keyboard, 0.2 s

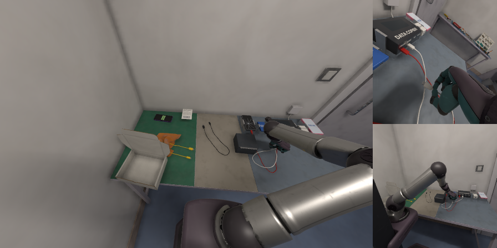R 548 670 418, 3 100 4, 99 -2 -11, 0, tips 17 39 107, 19 51 109, 7 45 63, -10 43 56, -22 42 51. Base. Camera 729, 0 73 68, 100 0 0

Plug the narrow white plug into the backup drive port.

> d1 f5 w14
